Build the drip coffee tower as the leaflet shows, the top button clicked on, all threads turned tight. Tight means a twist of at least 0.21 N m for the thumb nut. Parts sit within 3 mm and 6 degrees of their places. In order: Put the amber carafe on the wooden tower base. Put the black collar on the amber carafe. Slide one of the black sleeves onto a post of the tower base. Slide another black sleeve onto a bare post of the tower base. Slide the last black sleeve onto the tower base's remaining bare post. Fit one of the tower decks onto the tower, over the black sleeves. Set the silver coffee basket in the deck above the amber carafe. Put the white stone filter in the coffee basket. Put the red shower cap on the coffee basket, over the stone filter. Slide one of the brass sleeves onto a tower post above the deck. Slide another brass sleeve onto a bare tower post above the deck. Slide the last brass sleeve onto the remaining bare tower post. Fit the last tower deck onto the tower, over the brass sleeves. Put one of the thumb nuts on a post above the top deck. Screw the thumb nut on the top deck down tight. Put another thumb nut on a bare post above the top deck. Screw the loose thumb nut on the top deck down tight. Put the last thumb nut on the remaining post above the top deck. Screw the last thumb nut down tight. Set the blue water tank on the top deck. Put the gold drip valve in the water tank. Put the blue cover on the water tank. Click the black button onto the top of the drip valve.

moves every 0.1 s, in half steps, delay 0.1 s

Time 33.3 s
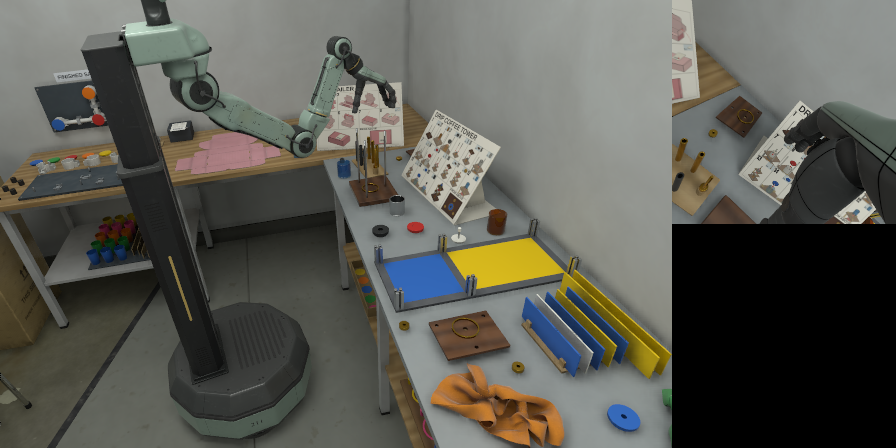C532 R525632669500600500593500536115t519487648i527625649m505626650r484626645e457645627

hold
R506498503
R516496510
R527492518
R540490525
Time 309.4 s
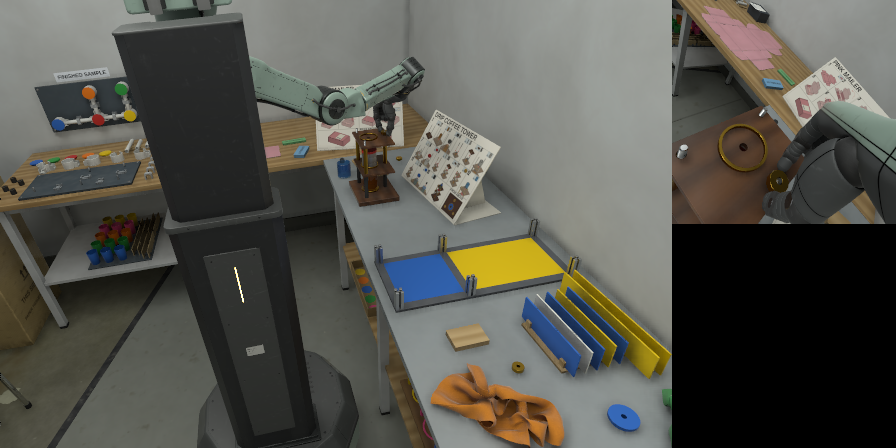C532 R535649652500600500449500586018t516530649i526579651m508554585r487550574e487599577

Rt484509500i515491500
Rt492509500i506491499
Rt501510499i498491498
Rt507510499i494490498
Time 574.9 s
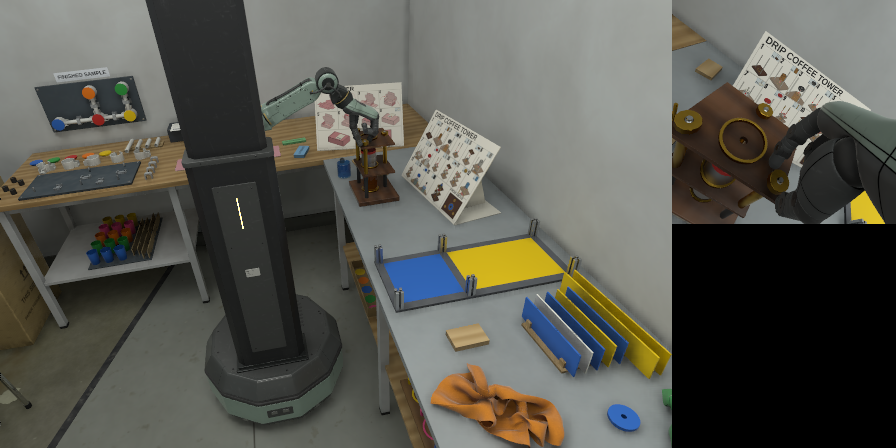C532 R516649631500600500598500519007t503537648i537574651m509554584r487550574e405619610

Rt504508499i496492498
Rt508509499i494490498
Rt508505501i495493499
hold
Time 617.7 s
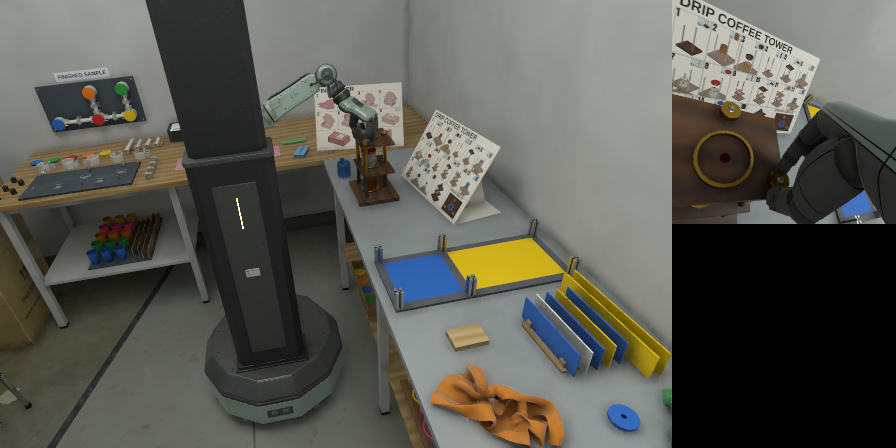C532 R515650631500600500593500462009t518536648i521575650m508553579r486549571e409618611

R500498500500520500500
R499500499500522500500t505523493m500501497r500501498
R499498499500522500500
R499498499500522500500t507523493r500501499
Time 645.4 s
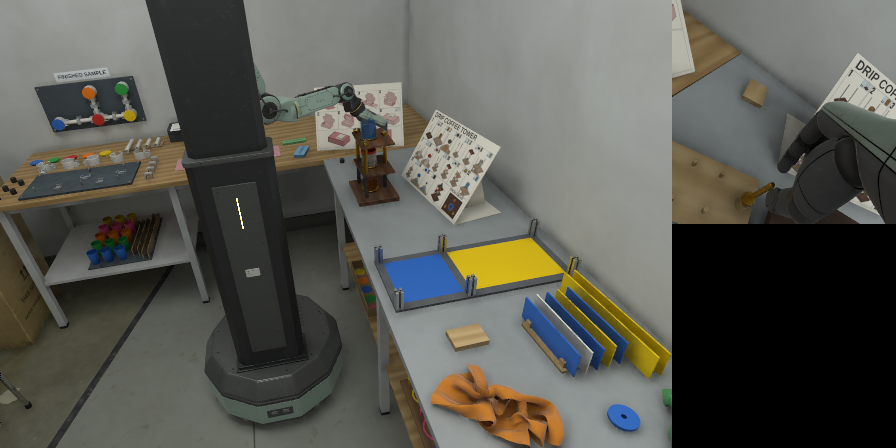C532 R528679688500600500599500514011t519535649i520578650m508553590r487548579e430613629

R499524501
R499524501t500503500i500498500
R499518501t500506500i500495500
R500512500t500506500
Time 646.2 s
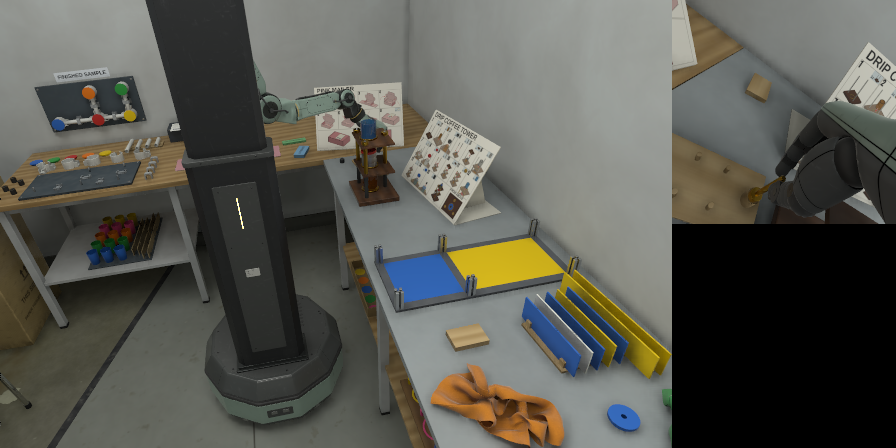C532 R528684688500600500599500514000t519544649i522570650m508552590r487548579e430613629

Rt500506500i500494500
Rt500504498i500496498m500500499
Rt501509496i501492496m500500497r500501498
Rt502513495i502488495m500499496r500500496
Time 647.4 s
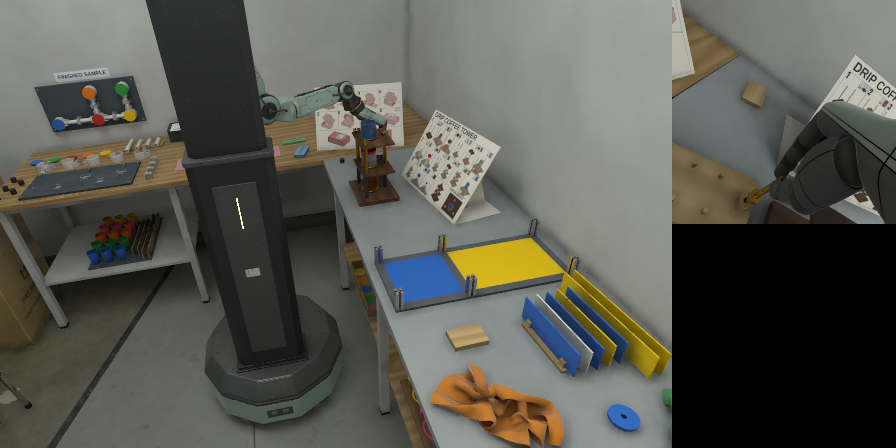C532 R528672688500600500599500514000t519546648i522568650m508552579r487550571e429614628

R499396490500500500500
R497394480500502500500m500501498r500501498
R493394470
R491396463499502501500m500501499r500501499
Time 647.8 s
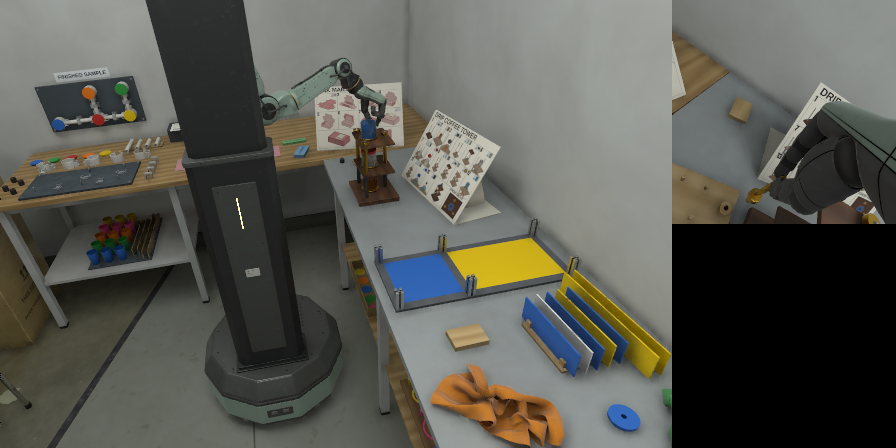C532 R527649684501600501599499513000t519546648i522568650m508553577r486551568e429614628

R491398460499504501500
R493398456499504501500
R491400452499504501500
R490402448499506501500
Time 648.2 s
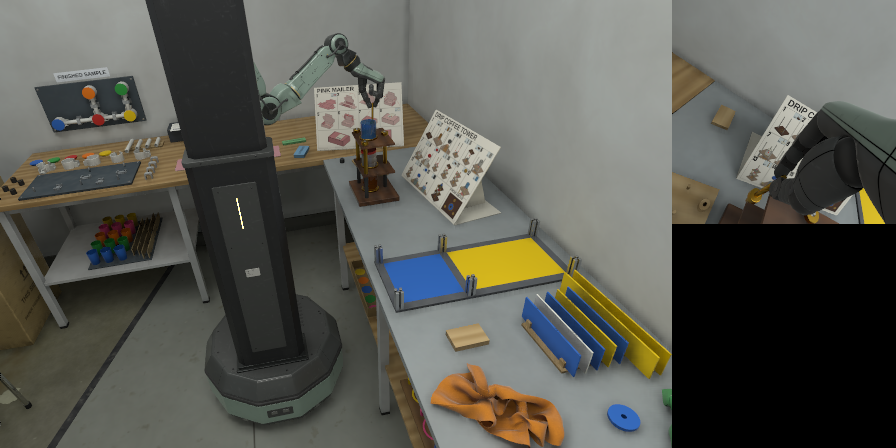C532 R525627675501600501599499510000t519546648i522568650m508554576r486551568e432613627

R490406442499506501500
R487414434499506501500
R484426425497508503500
R484450422497508503500
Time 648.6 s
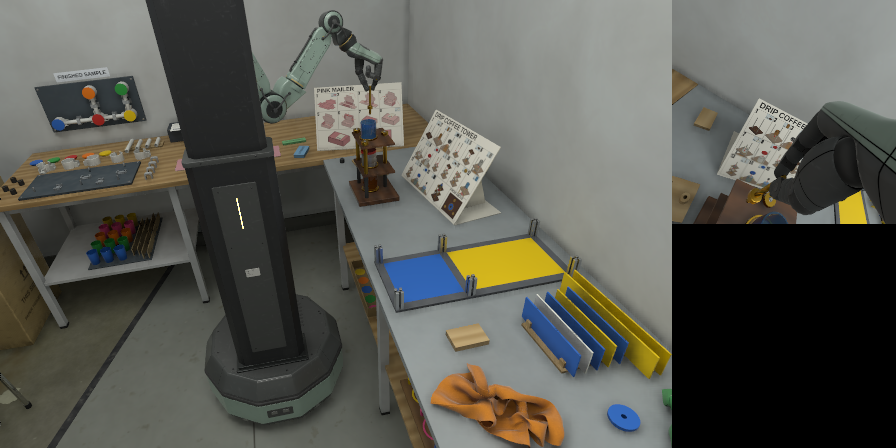C532 R522608661501600500600499505000t519546648i522568650m508554576r486551568e437611627

R486476426499506501500
R489500446499504501500
R494512469499504501500
R499518487
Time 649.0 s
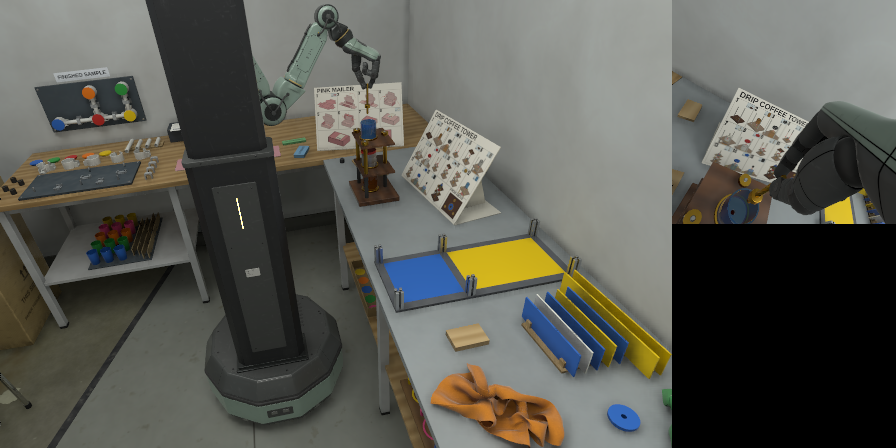C532 R520606649500600500600500502000t519546648i522568650m508554576r486551568e435613622

R500518497
R500512500
hold
hold
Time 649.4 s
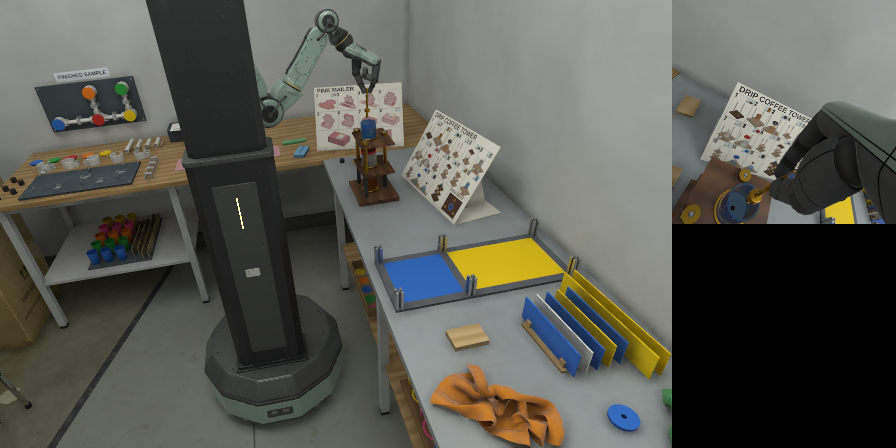C532 R520609648500600500600500501000t519546648i522568650m508554576r486551568e434613621

hold
R503498500503500500500
R504498499504500501500
hold
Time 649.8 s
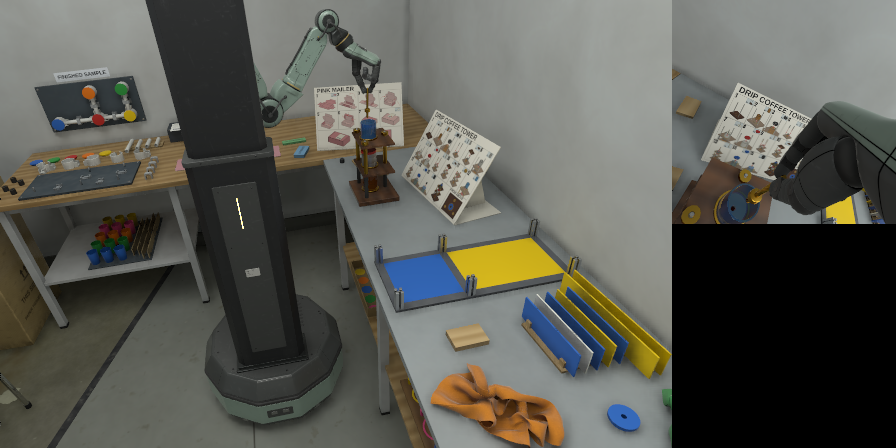C532 R520609648500600501600500501000t519546648i522568650m508554576r486551568e434613621

R501500499
hold
hold
R500512500
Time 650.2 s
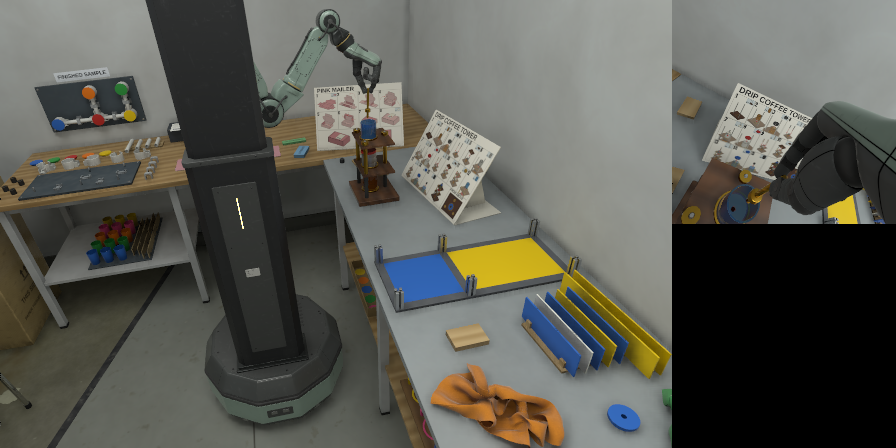C532 R520609648499600502600501501000t519546648i522568650m508554576r486551568e434613621

R500526500
R500540500503500500500
R499548499
R499542499
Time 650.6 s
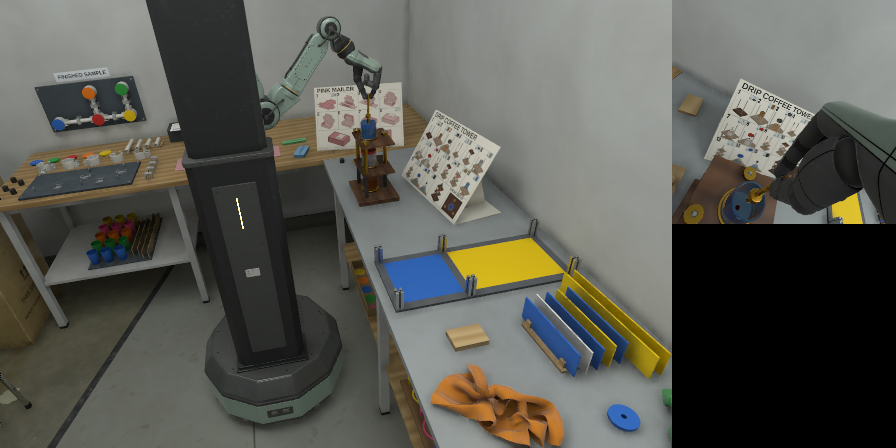C532 R520617648499600503600501501000t519546648i522568650m508554576r486551568e429615619

R500532500
R500524500
R500516500
R500508500
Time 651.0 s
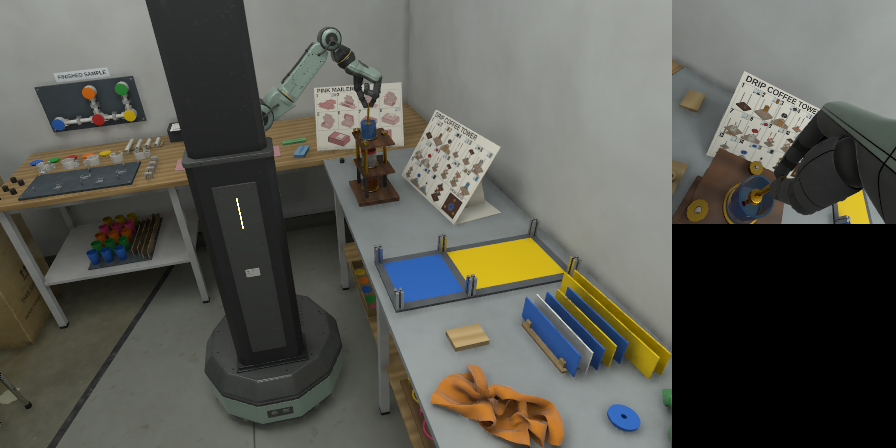C532 R520623648499600503600501501000t519546648i522568650m508554576r486551568e425616618

hold
hold
hold
R499508499
R499518499
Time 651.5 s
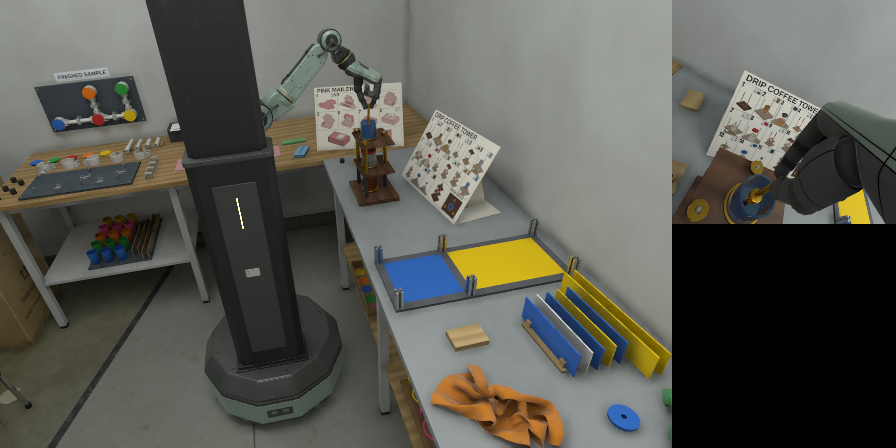C532 R520623648500600503600500501000t519546648i522568650m508554576r486551568e424616617

R499518499
R500512500
R500512500
R500512500
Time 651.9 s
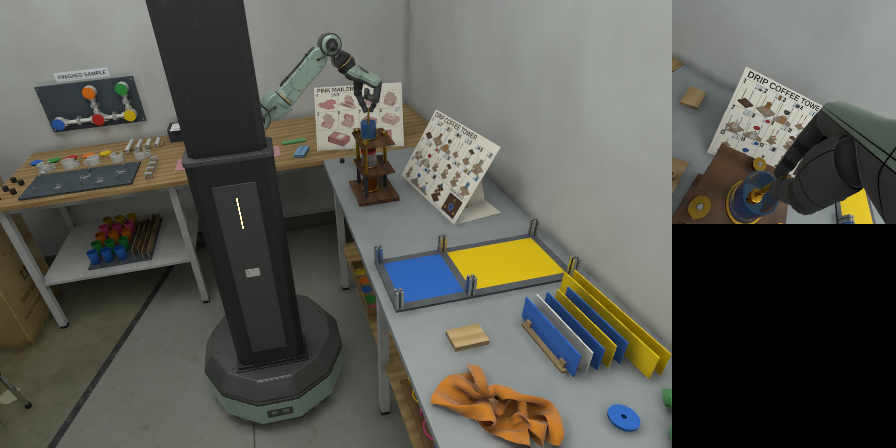C532 R520627648499600503600501501000t519546648i522568650m508554576r486551568e423617617

hold
hold
hold
R500502500
R500510500
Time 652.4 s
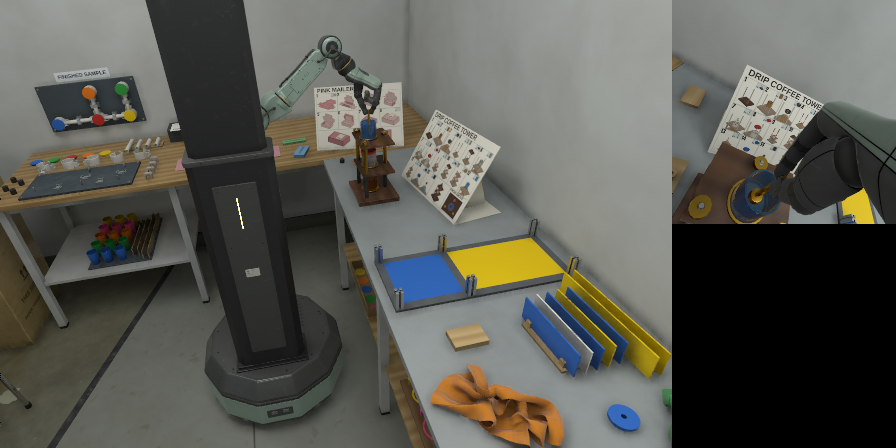C532 R520628648499600503600501501000t519546648i522568650m508554576r486551568e422617616

R499518501
R499520501
R500516500
hold
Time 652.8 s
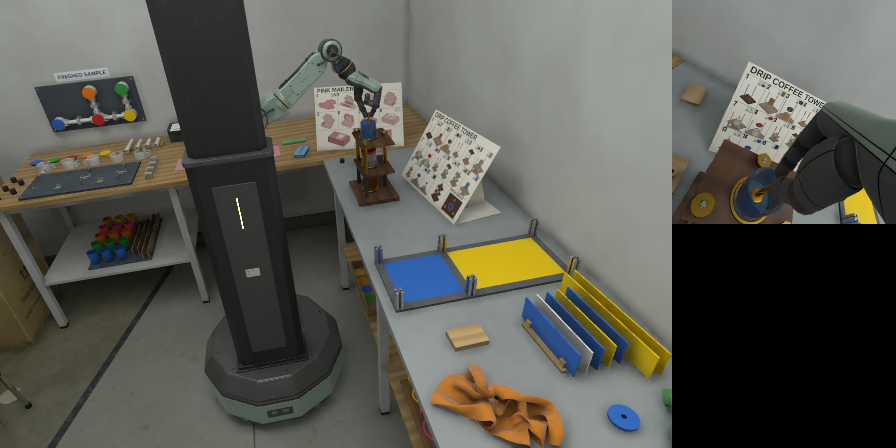C532 R520632648499600503600501501000t519546648i522568650m508554576r486551568e420617616

R500502500
hold
hold
Rt502508498i502491497
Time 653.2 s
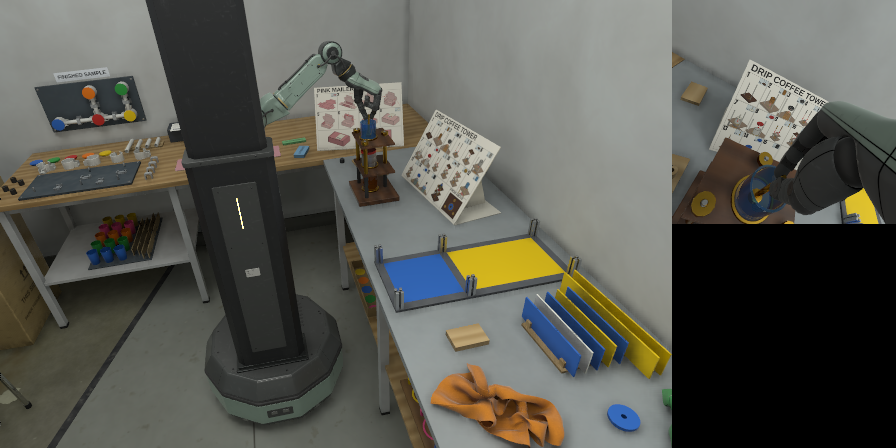C532 R520633648499600503600501501000t519546648i522568650m508554576r486551568e420617616

Rt501503499i501497499
Rt500499500i500501500
hold
Rt500499500i499501500
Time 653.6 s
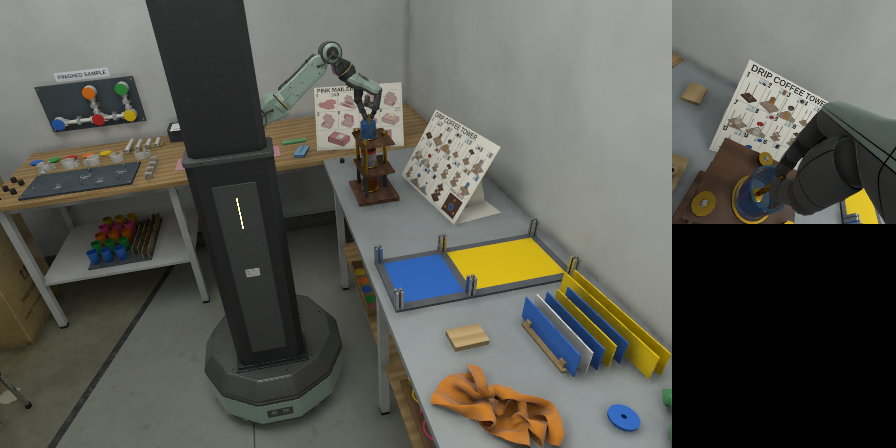C532 R520633648499600503600501501000t519545649i522569650m508554576r486551568e420617616

hold
Rt500497500i499503500
Rt500493500i499506500m500499503r500499503
Rm500497505r500498507
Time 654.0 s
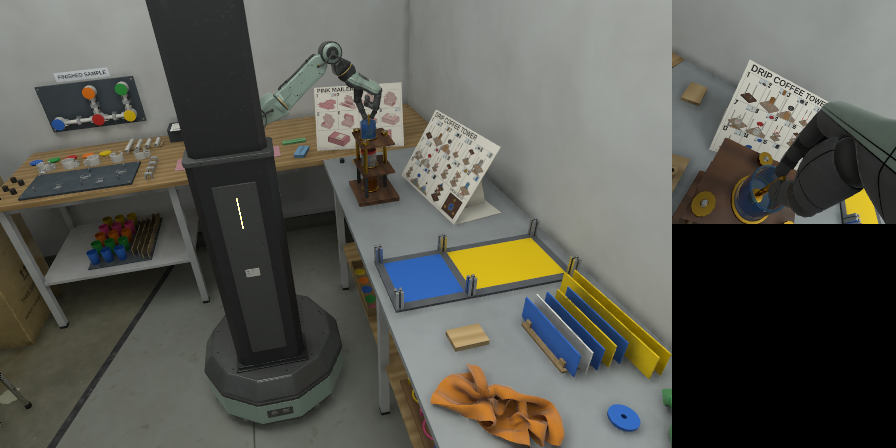C532 R520633648499600503600501501002t519541649i521572650m508554577r487551568e420617616

Rm500499509r500497508
Ri500501500m500501506r500498508
Rm500500504
Rm500500503r500500503
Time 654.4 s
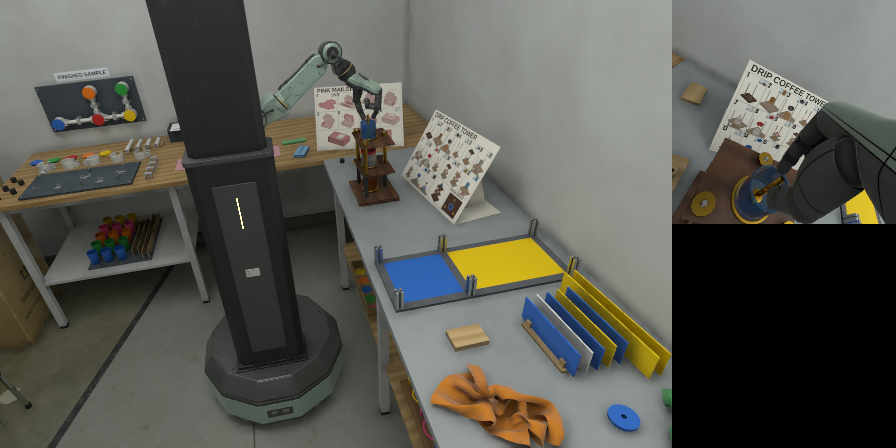C532 R520633648499600503600501501008t519537649i521575650m508553585r487548578e420617616

Rm500500503
R500496500m500500503r500500501
R500484500m500500503
R500470500
R499454499
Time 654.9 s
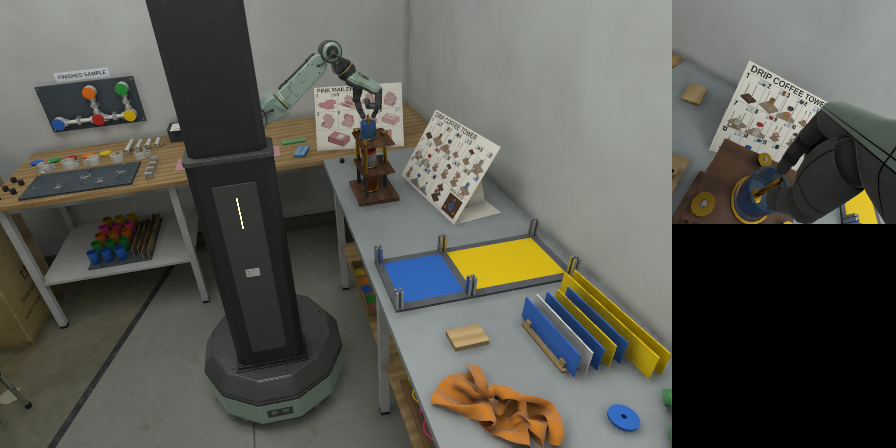C532 R520630648500600503600500501008t519537649i521575650m508552589r487548579e421617616

R500446500
R500454500
R500466500
R500482500
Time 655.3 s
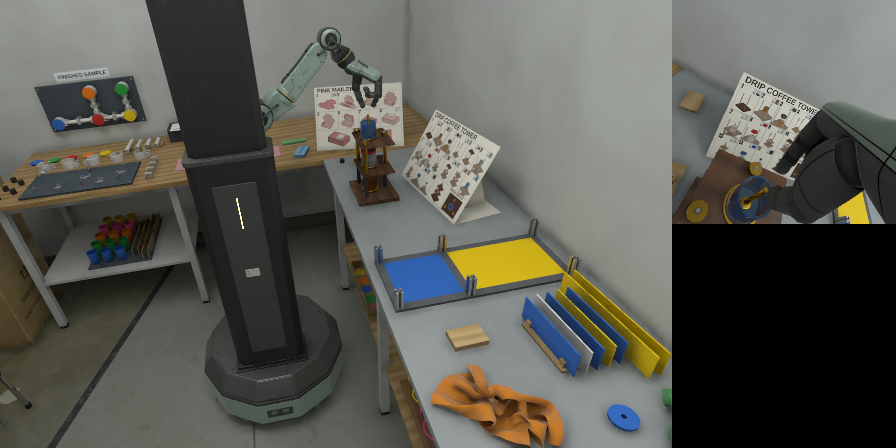C532 R520620648500600503600500501008t519537649i521575650m508552590r487548580e427615618

hold
hold
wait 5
B499500500
B496500500
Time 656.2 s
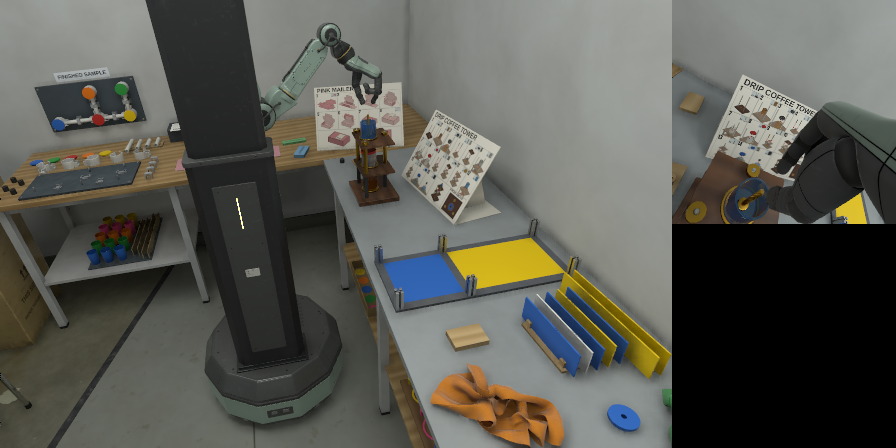C532 R520619648499600503600501501008t519537649i521575650m508552590r487548580e427615618

B492500500
B487500500
B483500500
B479500500
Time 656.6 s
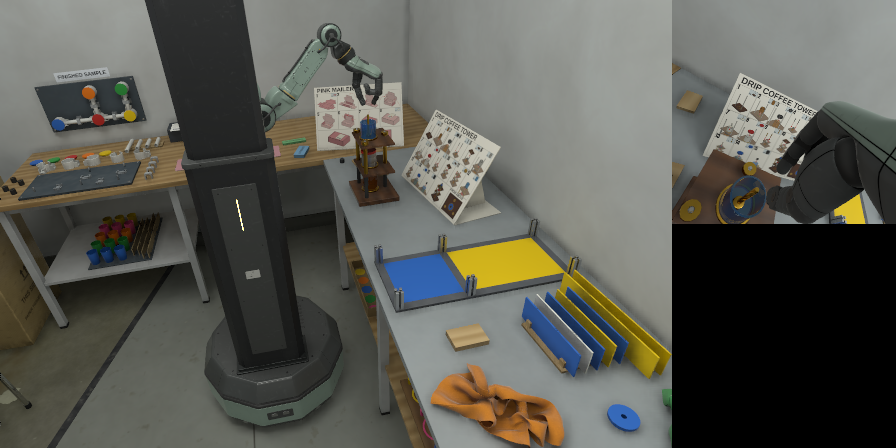C532 R521619644499600503600501501008t519537649i521575650m508552590r487548580e428615613

B475500500
B471500501
B467500501
R500500497 B463500500
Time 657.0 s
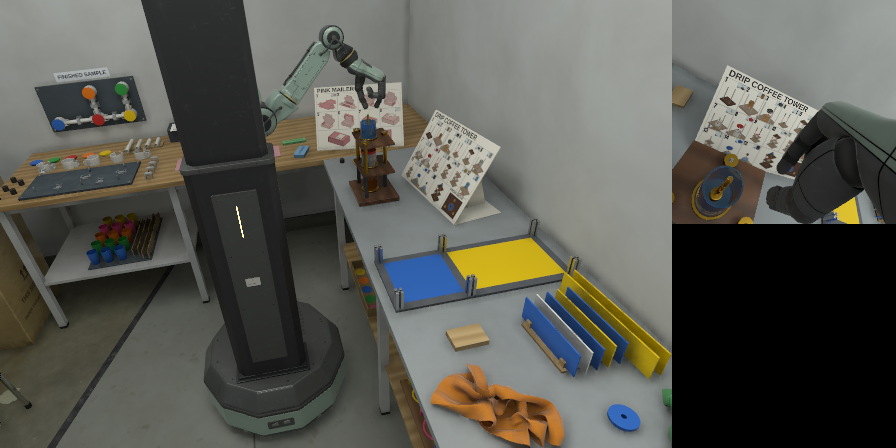C532 R523619633499600503600501501008t519537649i521575650m508552590r487548580e431615601

B459500500
B456500500
B453500500
B450500500
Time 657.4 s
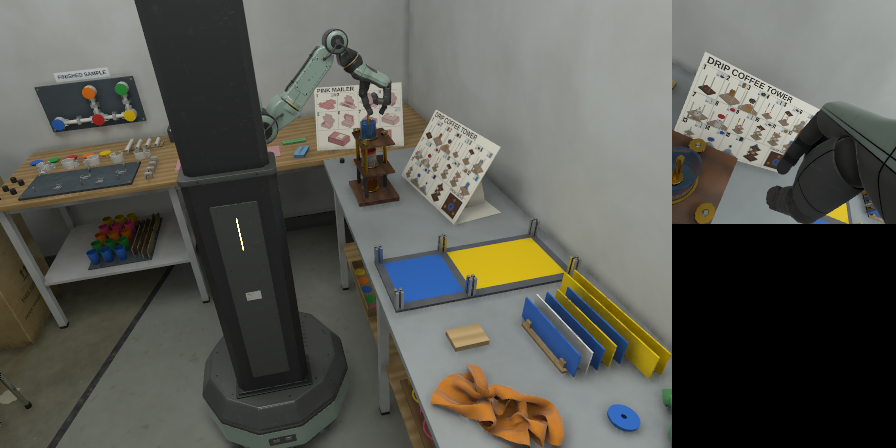C532 R526619615499600503600501501008t519537649i521575650m508552590r487548580e434615582

B447500500
B445500500
B443500501
B440500501
